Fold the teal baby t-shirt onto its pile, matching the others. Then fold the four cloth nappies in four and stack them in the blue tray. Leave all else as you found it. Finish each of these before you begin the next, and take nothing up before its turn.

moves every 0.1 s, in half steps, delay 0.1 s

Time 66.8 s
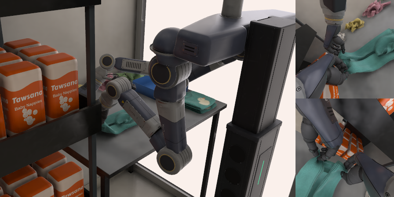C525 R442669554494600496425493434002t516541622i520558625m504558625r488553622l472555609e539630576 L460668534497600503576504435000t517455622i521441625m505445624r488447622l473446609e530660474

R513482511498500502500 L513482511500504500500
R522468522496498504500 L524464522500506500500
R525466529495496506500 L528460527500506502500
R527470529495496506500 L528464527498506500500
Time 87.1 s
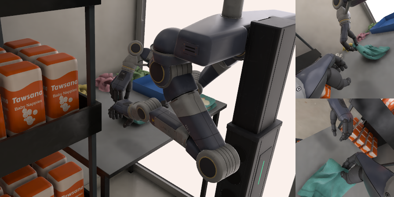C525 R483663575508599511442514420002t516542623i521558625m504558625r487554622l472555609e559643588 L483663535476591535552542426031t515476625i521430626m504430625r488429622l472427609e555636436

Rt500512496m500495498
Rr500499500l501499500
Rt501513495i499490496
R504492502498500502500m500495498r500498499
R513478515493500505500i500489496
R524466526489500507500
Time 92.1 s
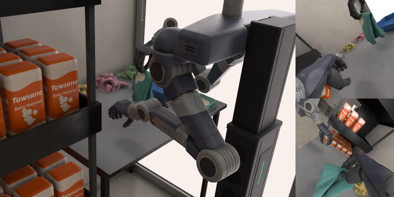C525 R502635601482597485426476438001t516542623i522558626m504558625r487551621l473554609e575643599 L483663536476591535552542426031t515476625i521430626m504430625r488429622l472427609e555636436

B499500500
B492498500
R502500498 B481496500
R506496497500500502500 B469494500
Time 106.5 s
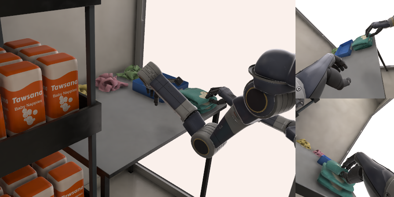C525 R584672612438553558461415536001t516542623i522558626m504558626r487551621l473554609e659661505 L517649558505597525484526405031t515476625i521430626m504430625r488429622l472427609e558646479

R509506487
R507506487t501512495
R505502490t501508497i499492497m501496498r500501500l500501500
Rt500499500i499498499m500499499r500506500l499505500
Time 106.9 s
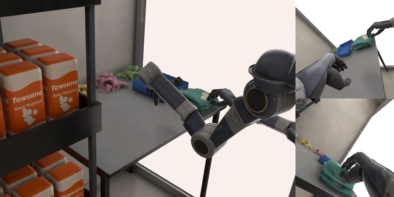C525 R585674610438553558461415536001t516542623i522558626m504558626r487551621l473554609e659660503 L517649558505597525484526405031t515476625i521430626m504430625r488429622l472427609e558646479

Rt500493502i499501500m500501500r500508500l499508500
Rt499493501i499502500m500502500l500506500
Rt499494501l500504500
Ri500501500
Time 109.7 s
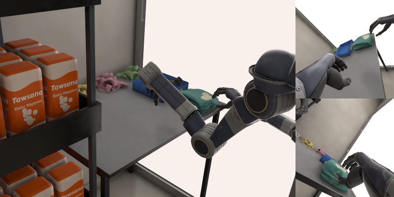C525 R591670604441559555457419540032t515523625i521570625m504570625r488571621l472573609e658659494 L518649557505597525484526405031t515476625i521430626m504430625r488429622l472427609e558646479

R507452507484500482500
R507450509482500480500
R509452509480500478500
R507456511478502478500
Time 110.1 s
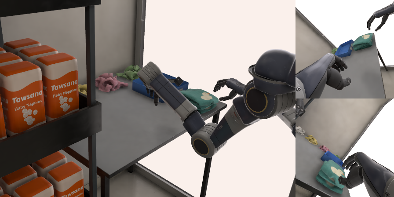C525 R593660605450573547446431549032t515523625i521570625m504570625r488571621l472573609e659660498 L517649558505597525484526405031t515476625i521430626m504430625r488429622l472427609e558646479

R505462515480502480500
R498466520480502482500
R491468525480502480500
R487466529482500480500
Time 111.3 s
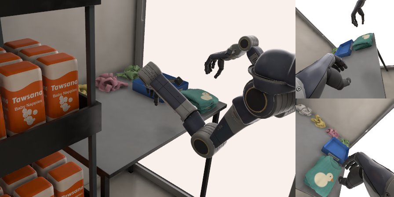C525 R585643624488599512428483567032t515523625i521570625m504570625r488571621l472573609e649648556 L517649558505597525484525405031t515476625i521430626m504430625r488429622l472427609e558646479

R502496496
Rt500498500i500502500m500502500r500501500l500502500
R498506498500502500500i500503500m500503500r500502500l500503500
R494510499498504498500i500502500m500502500l500502500
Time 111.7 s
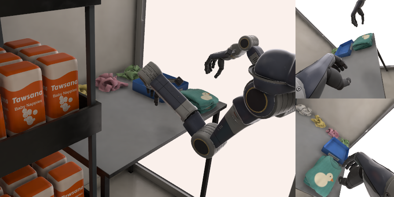C525 R585643624487599512428483568033t515523625i521571625m504571625r488571621l472574609e648648556 L518649558505597525484525405031t515476625i521430626m504430625r488429622l472427609e558646479

R490514497t500496500i500504500m500504500r500504500l500504500
R490512497498504498500t500498500i500501500m500501500r500502500l500501500
R492514497498504498500t500494500i500505500m500505500r500506500l500505500
R492514497498504498500t500498500i500501500m500501500r500501500l500501500
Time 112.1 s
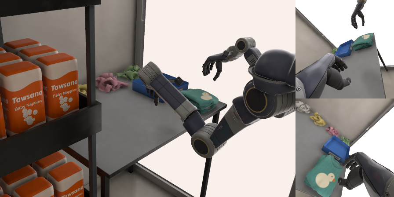C525 R583647624490599510430485570040t515520625i521574626m504574626r488575622l472577609e648648556 L517649558505597525484526405031t515476625i521430626m504430625r488429622l472427609e558646479

R492514497498504498500t500493500i500507500m500506500r500506500l501506500
R492512499496504498500t500499500i500502500m500501500r500501500l500501500
R492514497496504498500t500493500i500507500m500507500r500507500l501505500
R492514497498504498500t500499500i500501500m500502500r500501500l500501500
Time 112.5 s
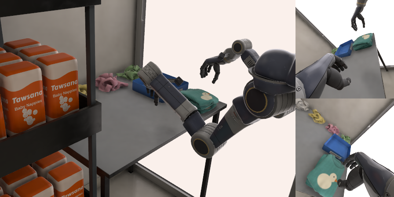C525 R581650624492599508432488572049t515515625i521579626m504579626r488579622l472581609e647648555 L517649558505597525484526405031t515476625i521430626m504430625r488429622l472427609e558646479

R492514497498504498500t500492500i500507500m500508500r500507500l500508500
R492512499498504498500t500498500i500501500m500501500r500502500l500502500
R492512499498504498500t500492500i500508500m500507500r500508500l500506499
R492512497498504498500t500498500i500502500m500502500r500502500l500501500
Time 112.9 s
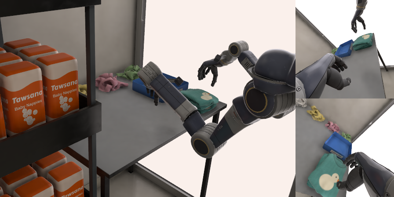C525 R579653624494600507434491575060t515509625i521584626m504584626r488585622l473586610e646648555 L517649558505597525484526405031t515476625i521430626m504430625r488429622l472427609e558646479

R492514497498504498500t500492500i500508500m500508500r500507500l500507498
R492514497498504498500t500497500i500503500m500503500r500503500
R492514499498504498500t500493500i500507500m500507500r500507500l500507497
R492514499498504498500i500504500m500504500r500504500l500504498
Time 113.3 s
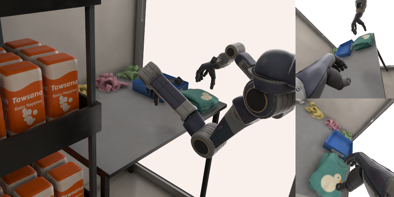C525 R578657623496600505436493577073t515503625i521591626m504591626r488591622l473592608e644648555 L517649558505597525484526405031t515476625i521430626m504430625r488429622l472427609e558646479

R492512497496504498500t500493500i500506500m500507500r500507500l499506497
R492512497496506498500t500496500r500504500
R492514499t500495500i500505500m500506500r500506500l499507497
R492512499498504498500t500496500i500504500l499506497
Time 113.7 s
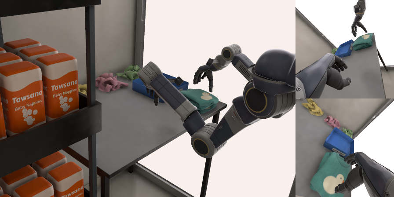C525 R576660623498600503439496579087t515496625i521598626m504598626r488598622l473595607e643647555 L517649558505597525484526405031t515476625i521430626m504430625r488429622l472427609e558646479

R492512497498504498500t500495499i500505499m500505499r500505500l500507497
R492514497498504498500l500505497
R496516498
R500518498
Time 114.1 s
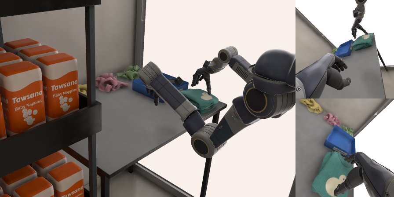C525 R574663623499600501441498581096t515491624i521601626m504603625r488603622l473600605e642647555 L517649558505597525484526405031t515476625i521430626m504430625r488429622l472427609e558646479

R502522498
R500522498
R500522498
R500522498
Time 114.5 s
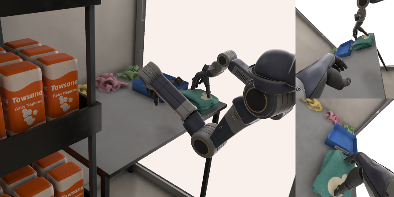C525 R574668623499600501441499581096t514490624i521601626m504604625r488604622l473599605e642648553 L517649558505597525484526405031t515476625i521430626m504430625r488429622l472427609e558646479

R502522498
R502520498
R500514498500498500500
R496506500500494500500t501500500i500504499
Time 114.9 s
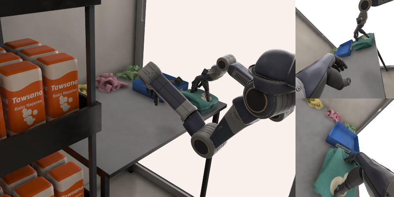C525 R574673623499600502441498581096t514490624i521601626m504603625r488604622l473599605e643650552 L517649558505597525484526405031t515476625i521430626m504430625r488429622l472427609e558646479

R494502499500490500500
R494502499500490500500i500504499m501501501
R494502499498490500500i500502499
R492500499498490500500
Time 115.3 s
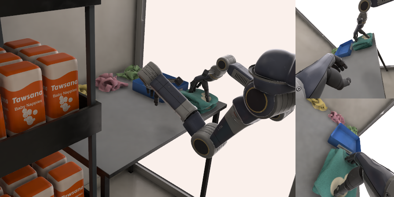C525 R573673624499600502436498577096t515489623i521604625m504604625r488604622l473599605e643649552 L517649558505597525484526405031t515476625i521430626m504430625r488429622l472427609e558646479

R492500499500490500500
R492500497500488500500i501503499m500499500
R494500497500488500500
R494500499500490500500i502504499
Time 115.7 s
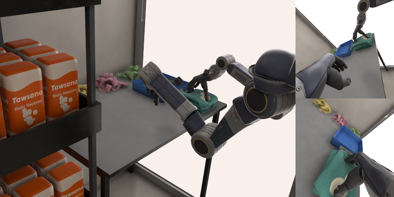C525 R571673624499600501430498571096t515489623i520602625m504604626r488604622l473599605e643648554 L518649558505597525484526405031t515476625i521430626m504430625r488429622l472427609e558646479

R492500499500490500500t500502501i502504499
R492500499500490500500
R496502500
R498504498500498500500t500504501i500498501m500499500r500496500l499500500
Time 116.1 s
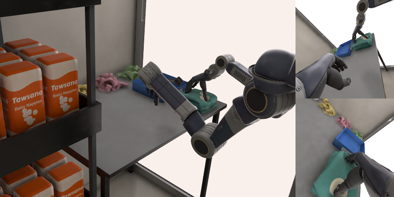C525 R570673624499600501425498566096t515489624i522606624m504604626r488604622l473599605e642647555 L517649558505597525484526405031t515476625i521430626m504430625r488429622l472427609e558646479

R500492498t500508502i499495502m500497500r500494500l499499501
R500474498
R500460498t500505501e500488518
R502456498t499500500r500499500
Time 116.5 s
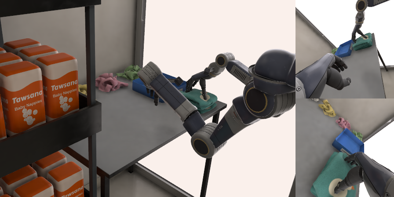C525 R569670624499600501425499566090t515496625i521600626m504601626r488598622l472598606e642647556 L517649558505597525484526405031t515476625i521430626m504430625r488429622l472427609e558646479

R514446497502500502500t500494499i500504499m500503500r500506500l500505498
R529436495505502507500
R537432494507502509500t500495499i500504499
R539432494507502509500
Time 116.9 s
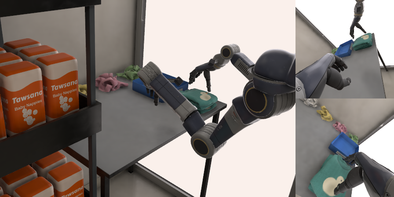C525 R573658624496600504425494566096t515492624i521602625m504603626r488603622l472601604e644646558 L517649558505597525484526405031t515476625i521430626m504430625r488429622l472427609e558646479

R537430496507504507500
R535432495505504507500
R525454494504502504500
R510482497
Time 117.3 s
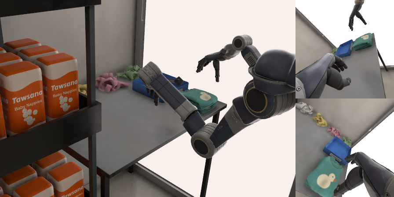C525 R581644624490599509428487568096t515490624i521603625m504604626r488604622l472601604e646646559 L517649558505597525484525405031t515476625i521430626m504430625r488429622l472427609e558646479

hold
hold
R487500485500498500500t500503501i500498501m500498500r500498500l500499500 L491500493500492500500
R477500470t500505501i500499500m499500500r500495500l500498501 L481500488498482500500
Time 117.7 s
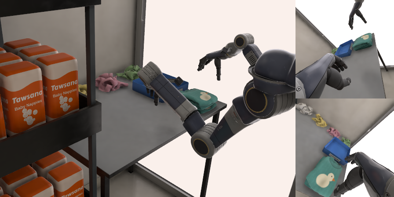C525 R581643623490599509428486568096t515490624i521603625m504604626r488604622l472601604e646645559 L517649558505597525485525405031t515476625i521430626m504430625r488429622l472427609e558646479

R471500465500496500500t500511502i500497501m500498500 L477500486498478500500
R471500465t500504500i500496500m500496500r500496500l499497502 L477500486498480500500
R471502467500496500500t500502499i500495500r500496500 L479502486496480500500
R471502467500496500500t500500499i500493500m500492500r500496500l500496502 L479500488496478500500
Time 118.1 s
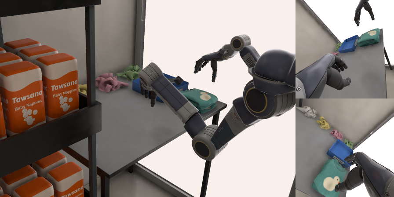C525 R575644616490599509426486566086t515499625i521598626m504600626r488598622l472596606e645646557 L512650555501597524500524403031t515476625i521430626m504430625r488429622l472427609e558647477

R473500467500496500500t500503500i500497500m500496500r500496500 L479500488498478500500
R473500467500496500500t500505500i500493500m500493500r500496500 L477500488498478500500
R473502467500496500500i500497500r500496500l500496501 L477500488496480500500
R471502467500496500500t500507500i500494500m500492500r500492500l500495501 L479500488496480500500
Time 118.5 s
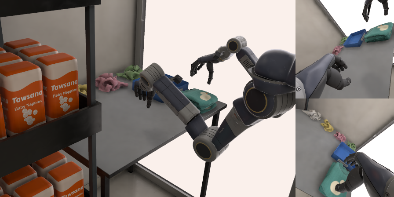C525 R569644610490599509424487564075t515502625i521591626m504593626r488593622l473593608e642647555 L507650553498598521516521404031t515476625i521430626m504430625r488429622l472427609e559648476

R471500467500496500500t500504500i500497500m500495500r500496500l500495501 L479500486498478500500
R473500467t500507500i500494500m500492500r500493500l500498500 L479500486498478500500
R473500467500496500500t500504500i500492500m500495500l499501499 L477500488496480500500
R473500467t500507500i500494500m500495500r500492500l499498499 L477500488496480500500
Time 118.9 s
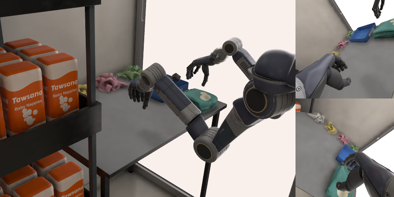C525 R562645603490599508422487562062t515508625i521586626m504585626r488586622l474583611e640648554 L502650550496598519531519407031t515476625i521430626m504430625r488429622l472427609e560648476

R473502467502496500500t500504500m500495500r500495500l499497498 L477502488498478500500
R471502467t500507500i500495500m500495500r500495500l499496498 L479500488498478500500
R473500467500496500500t500503500m500495500r500495500l500499499 L479500486496478500500
R473500467t500507500i500494500m500494500r500495500l500496500e492494501 L479500488496478500500e505494509
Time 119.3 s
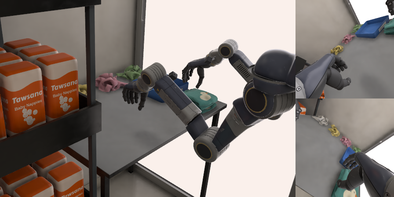C525 R556645596489599509421486559049t515515625i521579626m504579626r488579622l472579609e638648552 L497651547494599515546517413031t515476625i521430626m504430625r488429622l472427609e560648476

R473502467500496500500t500504500i500493500m500494500r500495500l500495500 L479500488496480500500
R475502471500496502500t500504500i500493500m500494500r500495500 L481500490498482502500
R484500480t500504500r500496500l500496500 L487500493498488502500
Rt500501499i500497499m500499499l500498500
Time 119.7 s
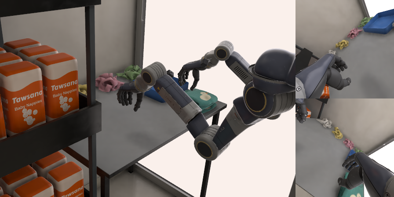C525 R550646589489599508419486557037t515520625i521571626m504572626r488572622l472574609e636647552 L492651545492599512559515420031t515476625i521430626m504430625r488429622l472427609e560647478

Rt500508499i500496499m500498499
Rt500502500i500501500m500499500
L502498498
hold
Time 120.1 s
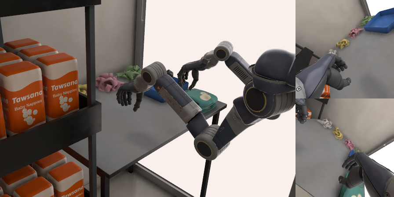C525 R550646589489599508419486557030t516525624i521569625m504570625r488571622l472573609e635647552 L492651545491599511559514421031t515476625i521430626m504430625r488429622l472427609e560647478

R502498500
hold
hold
R502498498
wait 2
B502500500
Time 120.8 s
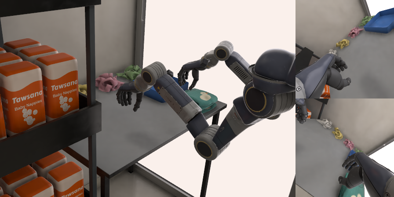C525 R550646589489599508419486557031t515524624i521570626m504570625r488571622l472573609e635647552 L492651545491599511559514421031t515476625i521430626m504430625r488429622l472427609e560647478

B508500500
B516501500
B524501500
B532502500
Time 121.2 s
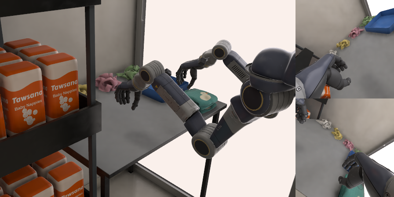C525 R547645592488599508419486557031t515524624i521570626m504570625r488571622l472573609e633647554 L489651548491599512559515421031t515476625i521430626m504430625r488429622l472427609e558647480

B539502500
B544502500
B548502500
B551503500
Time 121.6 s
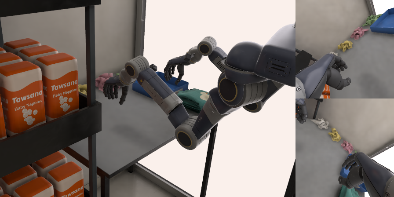C525 R534646604489599508419486557031t515524624i521570626m504570625r488571622l472573609e621647565 L475651560491599511559514421031t515476625i521430626m504430625r488429622l472427609e546647491

B554503500
B555503500
B554502500
B552502500
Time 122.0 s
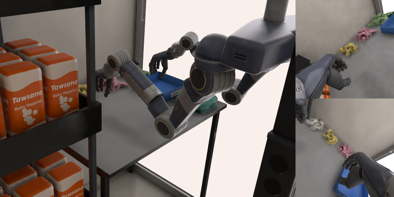C525 R516646620489599508419486557031t515524624i521570626m504570625r488571622l472573609e604647581 L458651576491599511559514421031t515476625i521430626m504430625r488429622l472427609e528647507

B549502500
B544503500
B538502500
B532502500
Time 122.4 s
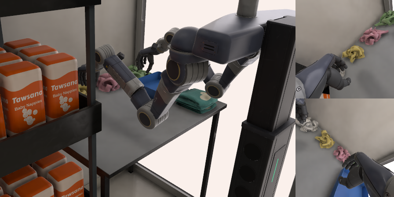C525 R501646635489599508419486557031t515524624i521570626m504570625r488571622l472573609e588647596 L442651590491599511559514421031t515476625i521430626m504430625r488429622l472427609e513647521

B525501500
B517501500
B508500500
hold
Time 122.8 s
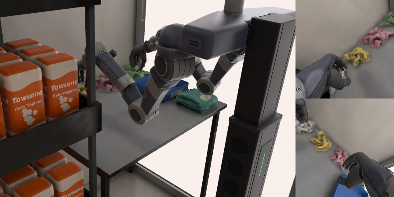C525 R494646641489599508419486557031t515524624i521570626m504570625r488571622l472573609e579647603 L435651597492599511559514421031t515476625i521430626m504430625r488429622l472427609e504647529

hold
hold
hold
R502500500m500501500 L500504504t500499500i500501500m500501500r500501500l500501500
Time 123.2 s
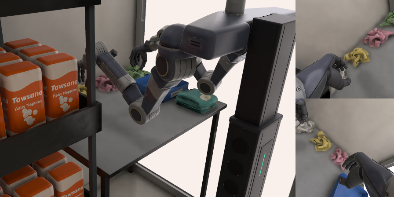C525 R494645641489599508419486557031t515524624i521570626m504570625r488571622l472573609e579647604 L436651596491599511559514421031t515476625i521430626m504430625r488429622l472427609e504647529

R525498494502496502500t500499500i500501500r500501500l500501500 L510520523498496498500
R549496489504492504500t500498500i500502500m500502500r500502500l500502500 L520536542496494498500t500498500i500503500m500503500r500503500l500503500
R559496488503490506500 L525542551496494498500t501494499m500501500l500502500
R559496488503490506500t500498500i500502500m500502500r500502500l500502500 L523542553496492498500t500498500i500503500m500503500r500503500l500503500
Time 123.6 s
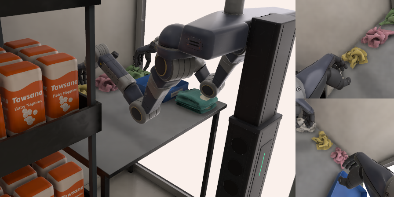C525 R501645640486599509417483554034t515523624i521571626m504571625r488572622l472574609e583650601 L438657603493599509561512422027t515474625i521432626m504432625r488431622l472429609e505647530

R557496488502490504500 L521544552496492496500t500495499i500503499m500501500
R557496488502492504500t500498500i500502500m500502500r500502500l500502500 L521546552496492496500t499500500i500502500m500503500r500502500l500502500
R557496488504492504500t500498500 L523544553496492498500t500496499i500503499m500501499
R557496488504490504500t500497500i500502500m500502500r500502500l500502500 L523544551496492498500t500500501i500501500m500503500r500502500l500502500
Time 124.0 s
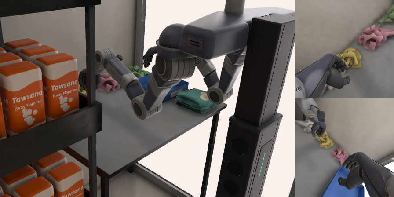C525 R513644638481598510415478548038t515521624i521574626m504573625r488574622l472576609e591655594 L442667615496600505566507426021t515470624i521435625m504434625r488434622l472432609e507645534

R557496488504490504500t500498500 L521542550496492498500t501496499i500502499m500501499
R556496487502492504500 L519544548496494498500t501490497i500505499m500503499
R533498491502494502500 L506540537500496498500t500501500i500500501m500501500
R510498497 L492534523
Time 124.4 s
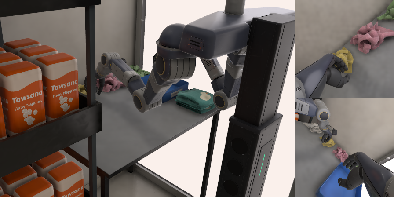C525 R525644635477597511413474541041t515519624i521575626m504575625r488576622l472577609e597658586 L447677626498600502570503429011t516464622i521439624m504437624r488435622l472433609e507640540

R500498498500500500500 L483532514
L485530513500500500500i500499500
L491522509
L496514502
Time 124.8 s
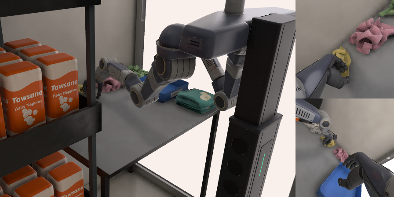C525 R525644635476597511412474541042t515519624i521575626m504575625r488576622l472577609e597658585 L443684630498600502571503429018t515470624i521436626m504437625r488436622l472433609e504637543

L498510498
L498510498
L500510498m500498501
hold
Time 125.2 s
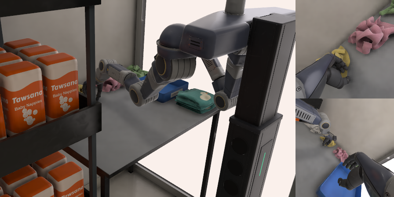C525 R525643635476597511413474541042t515519624i521575626m504575625r488576622l472577609e597658585 L443685630498600503571504429018t515471624i521437625m504438624r488436622l472433609e503636543

Lm499497502
Lt500497500i500501500m500498501r500506500l500506500
Lt501491498i500504499m500500501
Lt502483495i500508497m500502499
Lt502481494i500510497m500504499r500502500l501502500
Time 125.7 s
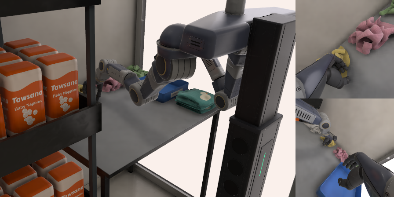C525 R525644635476597511413474541042t515519624i521575626m504575625r488576622l472577609e597658586 L443685631498600503571504429016t515469624i521438625m504438624r488440622l472438609e503635543

L503508494t501489496i500506498m500502500r500501500
Lt500499500i500501500m500500501r500501500l500501500
Lt499511504i500495502m500495503
Lt500503502i500499501m500497502r500501500l500501500
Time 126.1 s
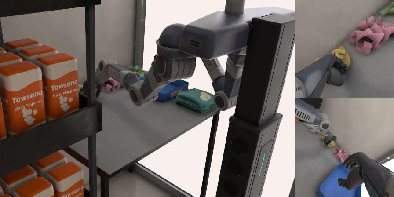C525 R525644635477597511412474541042t515519624i521575626m504575625r488576622l472577609e597658586 L443686631497600503571504429000t516455620i521444623m504442623r488442622l473440609e503636543

Lt499508503i500495502m500496503
Lt500498500i499500500m500498502l500501500
Lt499505502i500499501m500499502r500498500l500498500
Lt500498500i500501500m500498502r500501500l500501500
Lt501492498i500504499m500499501
Lt502485495i500507498m500501500r500503500l500503500
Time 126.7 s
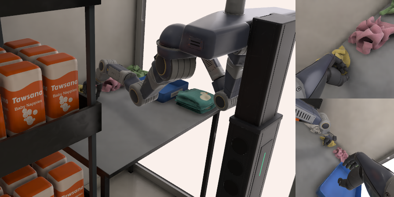C525 R525644635477597511413474541042t515519624i521575626m504575625r488576622l472577609e597658586 L443685631497600503571504429005t515462624i521442625m504442624r488442622l472440609e503636543

Lt501488495
Lt501489495i500506498m500502500
Lt499508503i500500501m500501502r500499500l500499500
hold
